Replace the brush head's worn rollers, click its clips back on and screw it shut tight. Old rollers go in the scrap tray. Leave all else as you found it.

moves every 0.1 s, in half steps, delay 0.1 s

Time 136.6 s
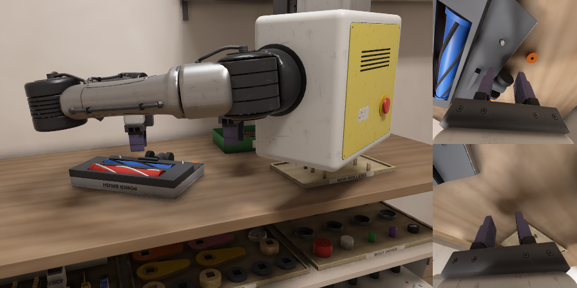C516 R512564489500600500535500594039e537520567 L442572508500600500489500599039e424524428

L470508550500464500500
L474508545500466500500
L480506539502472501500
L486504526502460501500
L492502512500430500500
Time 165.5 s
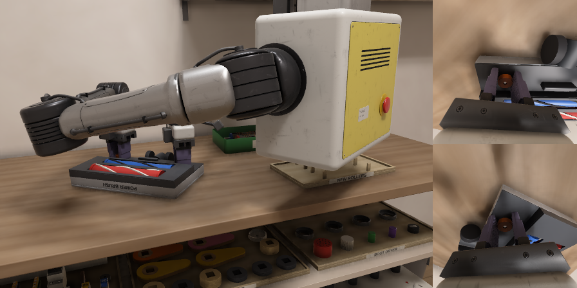C516 R477577484499600500527500404024e521520553 L430577501501600500588499452024e424534420

hold
hold
hold
R500500500500546500500e500500500
R500500500500592500500 L500500500500508500500
R500500500500610500500 L500500500500546500500
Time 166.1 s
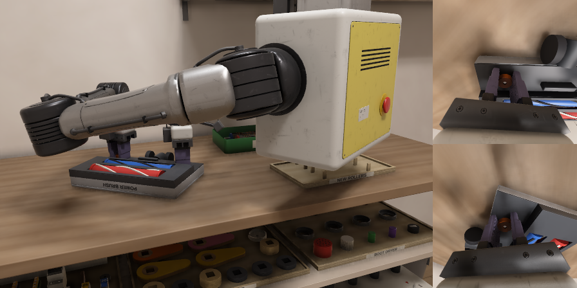C516 R477577484499600500495500400023e521520552 L430577501501600500587499450023e424534420

R500500500500612500500e500504500 L500500500500588500500
R500500500500612500500 L498500499499608502500
R500500500500612500500 L498500499499612502500e497486501
R500500500500612500500 L498500499500612500500
R500500500500612500500 L497500501500612500500
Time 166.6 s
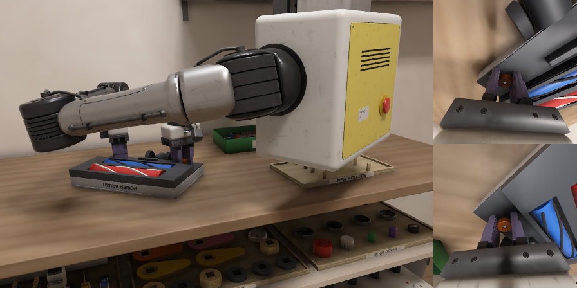C516 R477577484500600501417500445023e521522552 L430577501501600499522499402023e424532420

R500500500500612500500 L499500502500612500500
R500500500500612500500e500508500 L499500502502612501500e499488502
R500500500500612500500 L499500502502612501500
R500500500500612500500 L499500502502612501500
R500500500500612500500 L499500502502612501500
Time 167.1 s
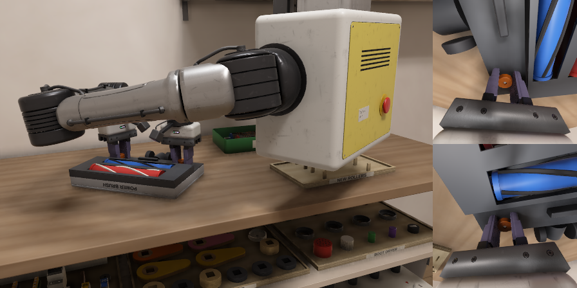C516 R477577484500600501410500543023e521525552 L430577501500600499427499431023e423530420

R500500500500612500500e502510501 L499500502502612501500e498488499
R500500500500612500500 L499500502502612501500
R500500500500612500500 L499500502502612501500
R500500500500612500500 L499500502502612501500
R500500500499612502500 L499500502502612501500e499490502
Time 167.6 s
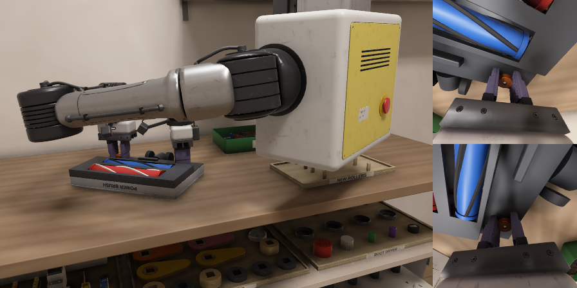C516 R477577484501600500502500600023e522530552 L430578501500600500407500538023e423528420

R500500500499612502500 L499500502502612501500
R500500500500610500500e503512499 L499500502502610501500
R500500500500604500500 L499500502502602501500
R500500500500596500500 L499500502502594501500
R500500500500588500500 L499500502502586501500
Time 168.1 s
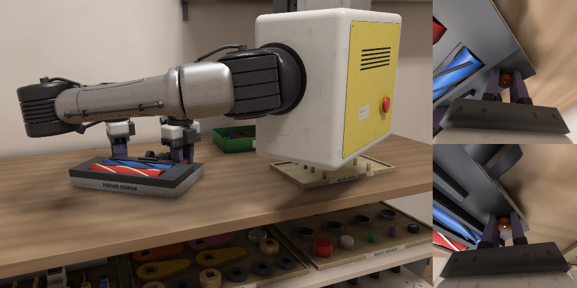C516 R477578484500600500583500556023e523534552 L430578501500600500478500598023e423526420

R500500500500580500500 L499500502502578501500
R500500500500564500500 L500500500503562499500
R499500502500548500500e500502500 L500500500503548499500e499492497
R499500502500536500500 L500500500503556499500
R499500502500528500500 L500500500502570501500
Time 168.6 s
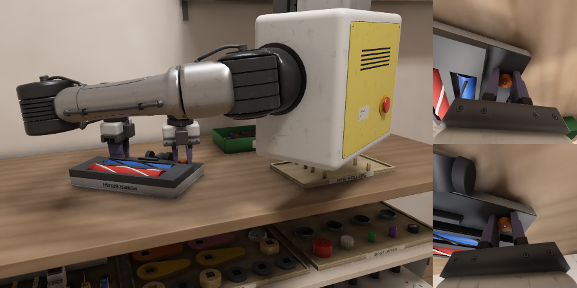C516 R477578484500600500600500509024e523536552 L430578501500600500534500594023e423525420

R500500500500518500500 L500500500500572500500
L500500500500562500500
L502500501500540500500
hold
hold
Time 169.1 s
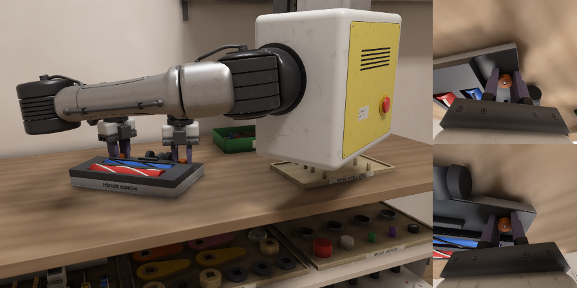C516 R477578484500600500600500502024e523536552 L430578501500600500568500573024e423525420

R500500500500502500510 L500500500500504500510
hold
hold
hold
hold
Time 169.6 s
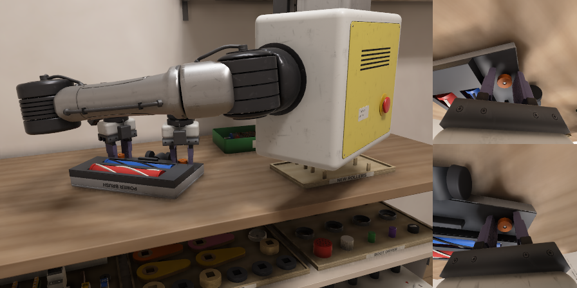C516 R477578484500600500600500502035e523536552 L430578501500600500569500572034e423525420

hold
R500498500 L500496500
R500482500 L500482500
R503462499500500500540 L497464501500500500540
R513446494500500500540 L484446506500500500540
R529438488500500500540 L469436511500500500540
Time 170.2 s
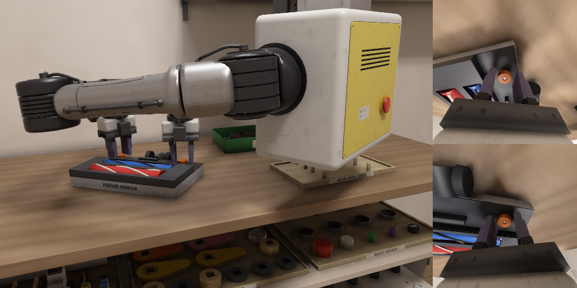C516 R477574484500600500600500501034e523534552 L430574501500600500570500572034e423523420

R541430484500500500540 L459430516500500500540e501462510
R547432482500500500540e497446508 L453430518500500500540e505460515
R539444487500500500537e499434509 L460444515500500500540e504466512
R527462491e500450507 L473462509500500500540e502480508
R513482494 L488482504
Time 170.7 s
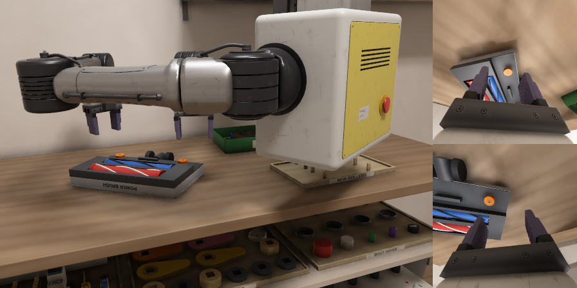C516 R488556480499600500600501501080e522520554 L419556505500600500570499572068e423513424

R505494496 L497494501
hold
hold
hold
hold
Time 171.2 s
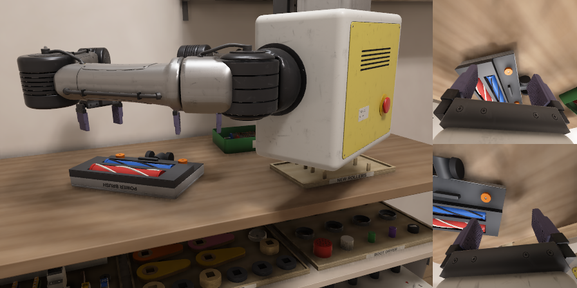C516 R489554480500600500600500501094e522519554 L418554506500600500570500572094e423513424

hold
hold
hold
hold
hold
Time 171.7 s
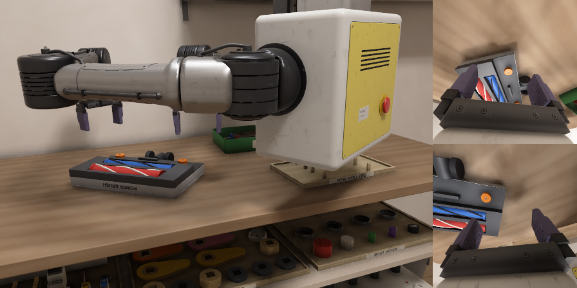C516 R489554480500600500600500501094e522519554 L418554506500600500570500572094e423513424

hold
hold
hold
hold
hold
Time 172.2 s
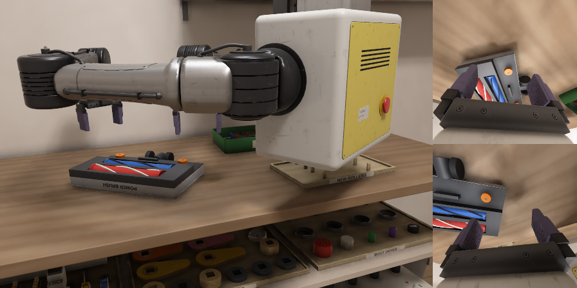C516 R489554480500600500600500501094e522519554 L418554506500600500570500572094e423513424

done
